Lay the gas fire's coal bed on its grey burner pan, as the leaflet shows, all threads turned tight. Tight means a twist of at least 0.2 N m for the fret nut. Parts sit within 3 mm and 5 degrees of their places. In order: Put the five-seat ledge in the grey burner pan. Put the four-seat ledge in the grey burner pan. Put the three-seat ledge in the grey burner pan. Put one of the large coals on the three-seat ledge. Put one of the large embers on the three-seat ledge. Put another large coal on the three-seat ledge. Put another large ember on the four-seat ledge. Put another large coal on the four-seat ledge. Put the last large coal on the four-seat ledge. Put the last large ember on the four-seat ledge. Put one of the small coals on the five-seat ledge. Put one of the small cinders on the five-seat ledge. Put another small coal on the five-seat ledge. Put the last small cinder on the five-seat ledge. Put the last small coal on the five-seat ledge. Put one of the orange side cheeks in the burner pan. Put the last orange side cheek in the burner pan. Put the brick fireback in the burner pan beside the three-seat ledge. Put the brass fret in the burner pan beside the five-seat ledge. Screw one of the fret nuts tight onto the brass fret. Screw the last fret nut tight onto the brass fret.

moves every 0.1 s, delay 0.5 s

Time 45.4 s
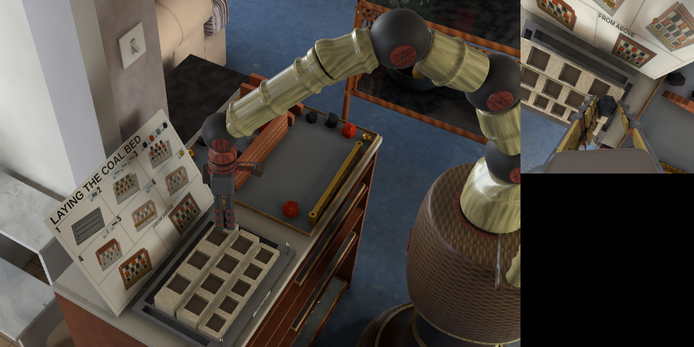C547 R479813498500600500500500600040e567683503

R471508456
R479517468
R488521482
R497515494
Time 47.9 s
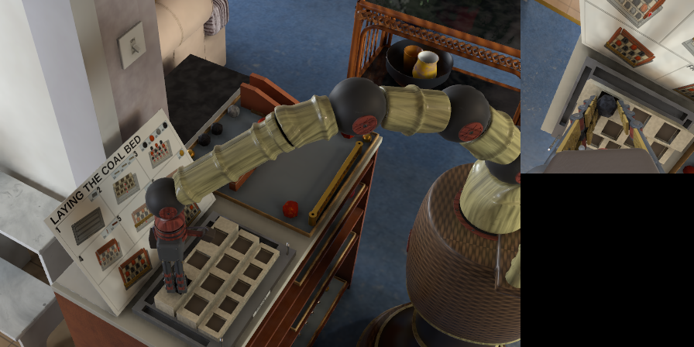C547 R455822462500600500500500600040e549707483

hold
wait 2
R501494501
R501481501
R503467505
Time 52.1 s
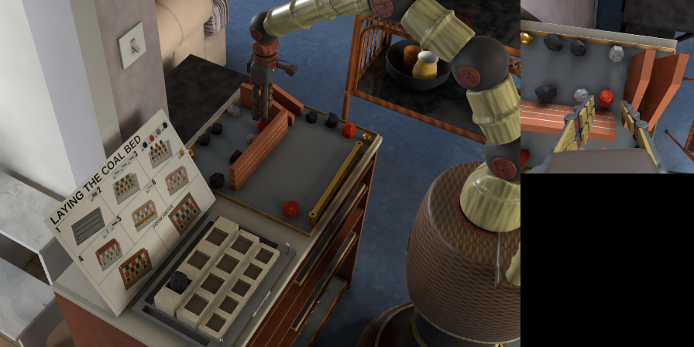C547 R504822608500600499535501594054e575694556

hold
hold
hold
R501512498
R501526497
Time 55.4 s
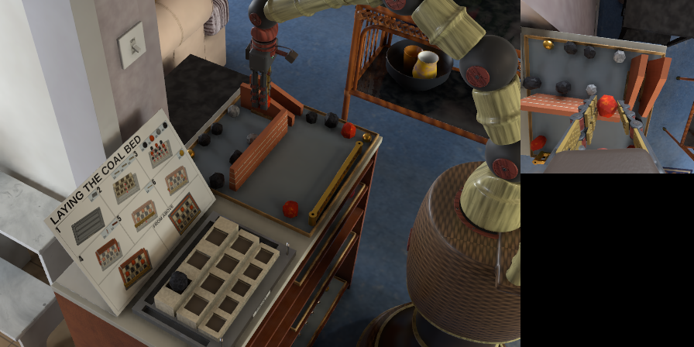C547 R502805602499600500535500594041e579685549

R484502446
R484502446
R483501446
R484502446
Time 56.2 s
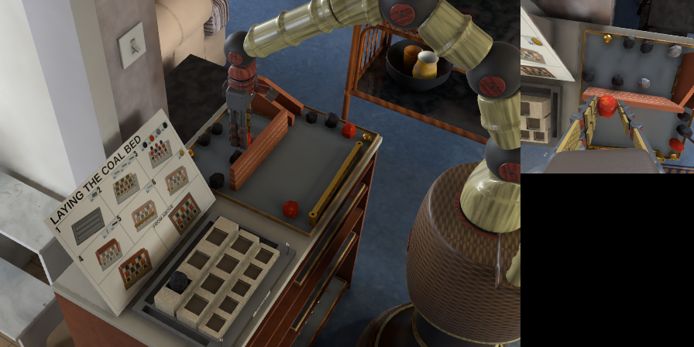C547 R489804558500600500535500594041e575680528

R484502447
R485502447
R484502448
R484502448
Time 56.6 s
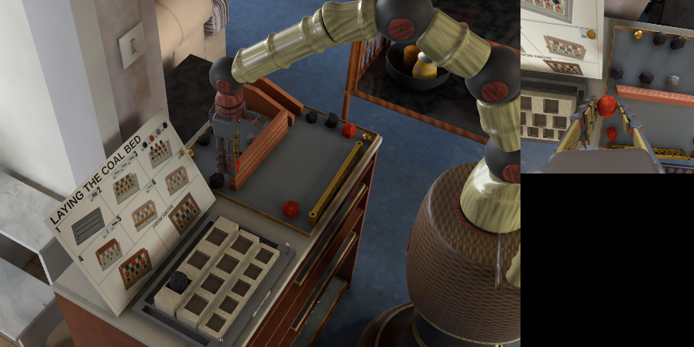C547 R482805536500600500535500594041e571681518

R484504448
R485507448
R485513450
R489519459
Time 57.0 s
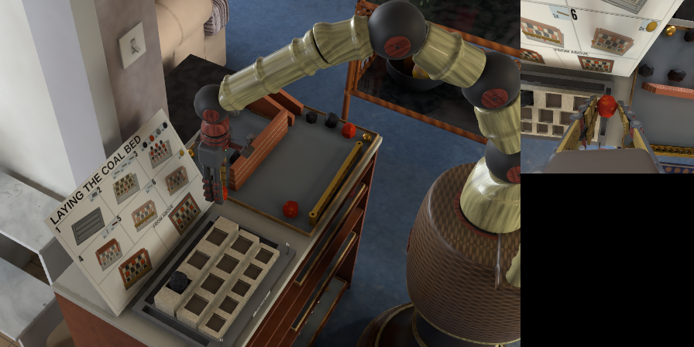C547 R475807513500600500535500594041e567683508

R493525474
R498520488
R500510497
hold
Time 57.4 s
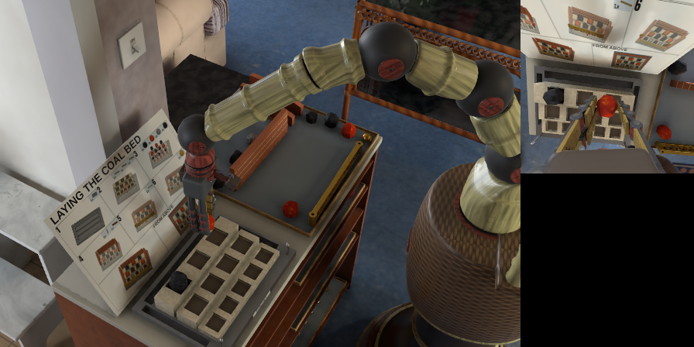C547 R469809491500600500535500594041e561688498

hold
hold
hold
hold
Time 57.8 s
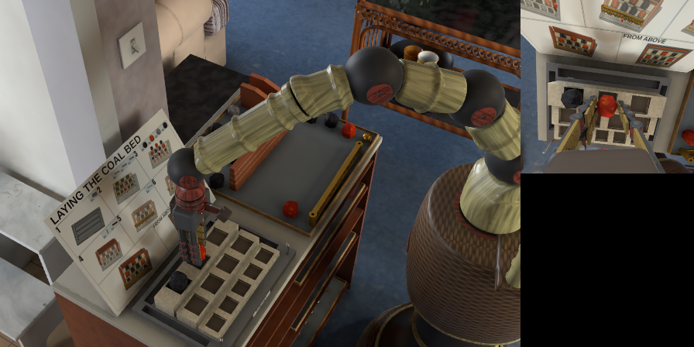C547 R465819478500600500535500594041e556696492

R502498503
hold
hold
hold
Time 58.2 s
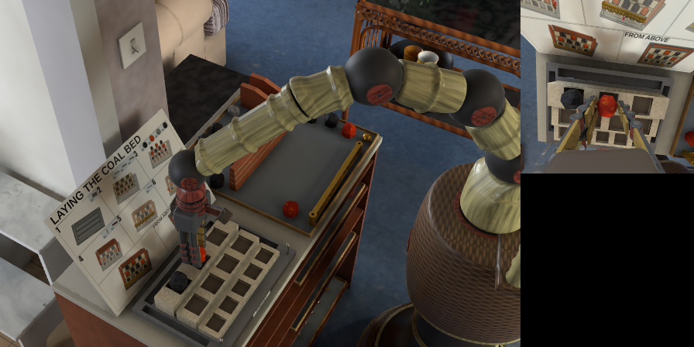C547 R465819478500600499535501594041e556696492

hold
R502502500
R502506500
R502507501
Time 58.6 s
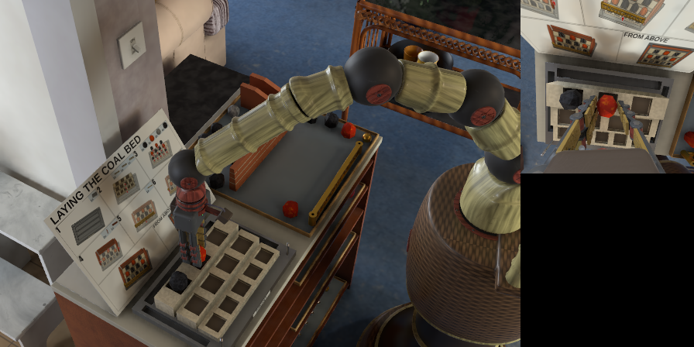C547 R465819479500600499535501594041e556696492

R501503501
R501500501
hold
hold
hold
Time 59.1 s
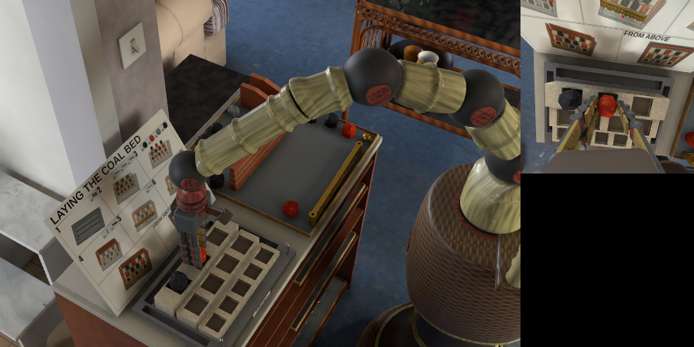C547 R465821479500600500535500594041e555697492

R501498500500499500513
hold
hold
R502498501
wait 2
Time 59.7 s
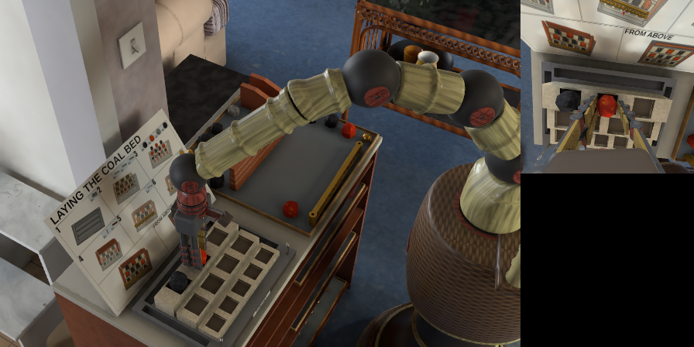C547 R465822479500600500535500594041e555697492

hold
hold
R501490501
R501476501
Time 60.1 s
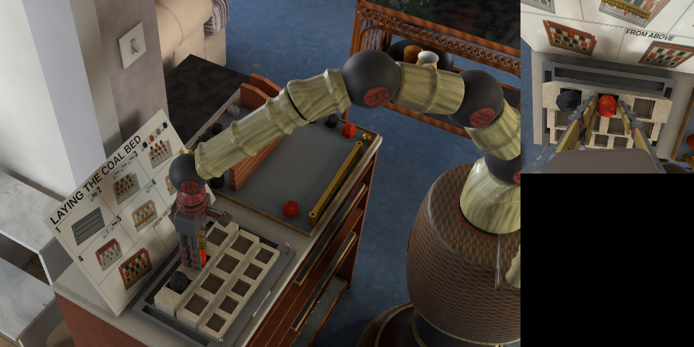C547 R465822479500600500534500594047e555697492

R503464509
R507460523
R511467539
R512478549
R513490553
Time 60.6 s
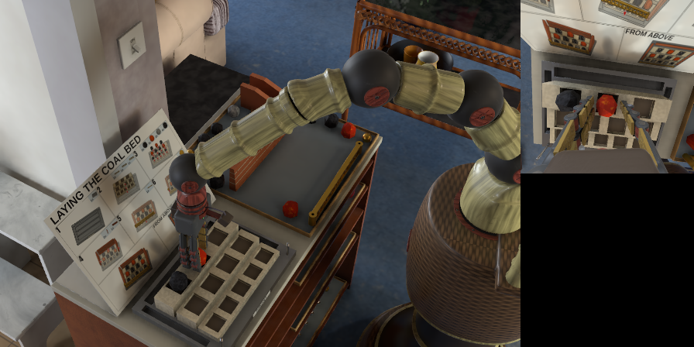C547 R465821479500600500534500594054e555697492

R513497554
R513499554
R514499554
R514499554
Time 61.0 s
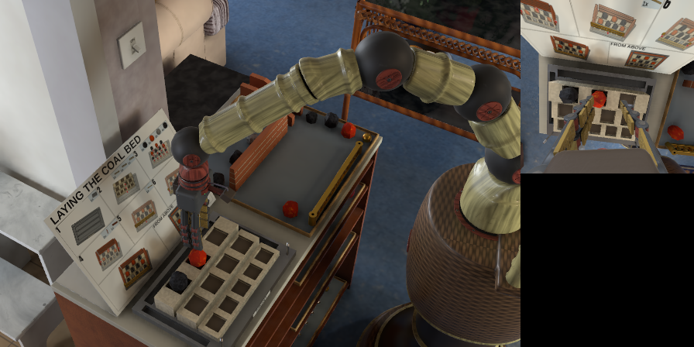C547 R467807487499600500534501594054e561689496

R514500555
R513500555
R513499555
R513500554
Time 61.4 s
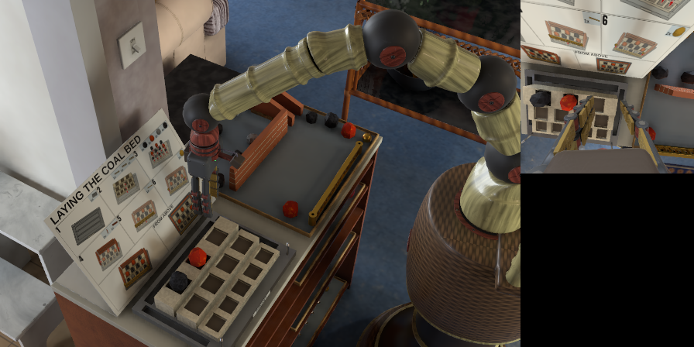C547 R471805509500600499534501594054e565685507

R513500554
R513502554
R513505554
R513514550
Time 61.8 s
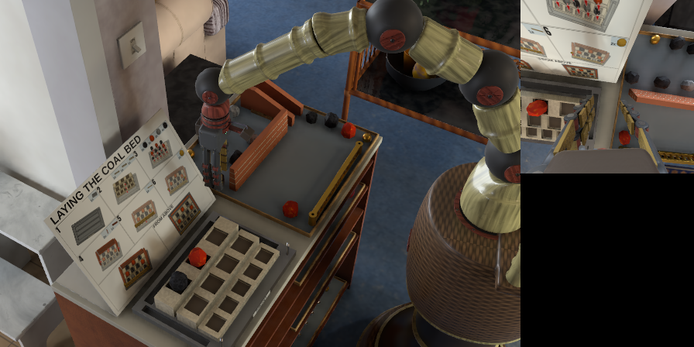C547 R476806532500600499534501594054e567684517

R512524544
R508530532
R505531516
R502522504
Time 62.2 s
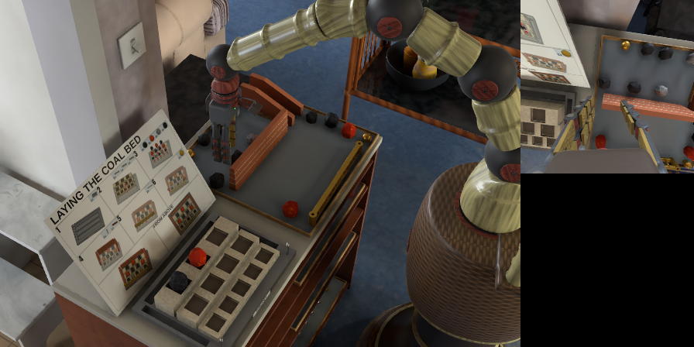C547 R480807554500600499534501594054e569685527

R502509499
hold
hold
hold
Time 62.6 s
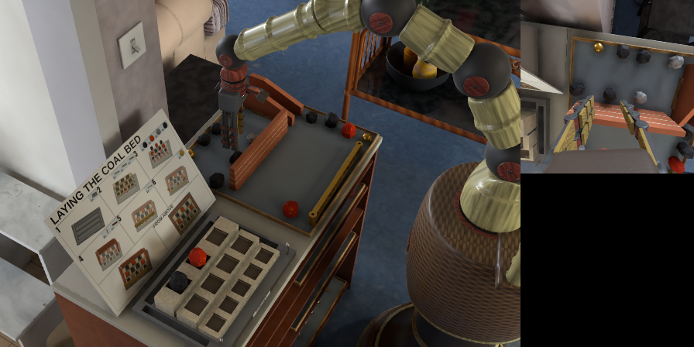C547 R484816572500600499534501594054e567691537

R500499500
R500501500
R500513499
R500526498
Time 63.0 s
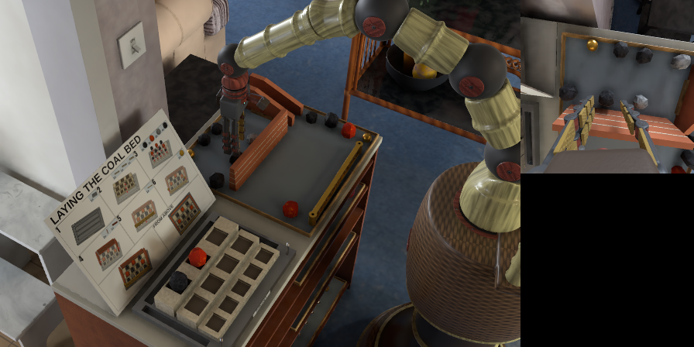C547 R485822573500600500534500594054e566694538

R501531498
R500525500
R502513500
R502503500
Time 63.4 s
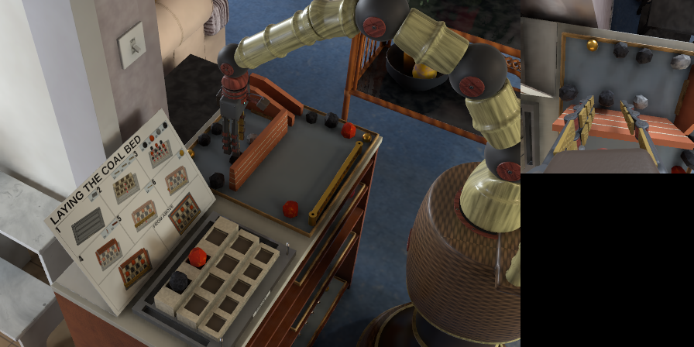C547 R485822573500600500534500594054e565694538

hold
Re495501502
hold
hold
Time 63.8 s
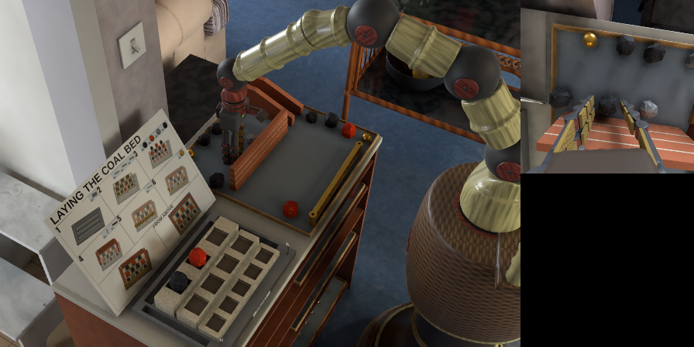C547 R484833573500600500534500594054e562700540

R501498500500500501460
R501498500500500501460
R501498500500500500460
hold
